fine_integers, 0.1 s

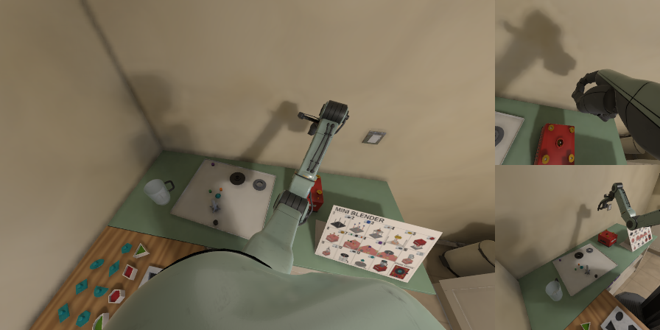R 486 -603 425, 8 4 -100, 51 -86 0, 0, tips 42 93 114, 37 132 145, 7 48 77, -13 45 71. Base. Head -29 49. Camera 98 -38 952, 57 -31 -76, -48 -88 0
48599,-60255,42470,-30055,-8273,-1417,0,4172,9324,11361,3678,13180,14465,687,4840,7745,-1311,4516,7094,0,0,0,-4991,8607

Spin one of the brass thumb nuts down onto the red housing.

48504,-59543,40044,-30399,-7089,-1219,0,4171,9315,11359,3670,13159,14472,689,4841,7702,-1319,4546,7075,2,0,3,-4989,8607
